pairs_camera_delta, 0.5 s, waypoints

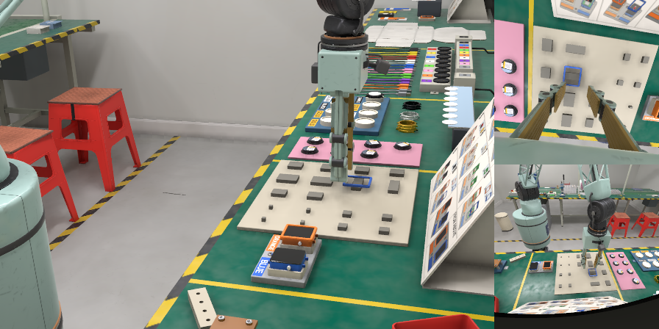R 193 -1 1359, 3 93 35, -28 35 -89, 59. Camera 1371, -4 -93 -37

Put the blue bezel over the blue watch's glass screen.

position x=+7 y=+2 z=+16 rotation rx=+1.0 ry=+0.2 rz=-0.6
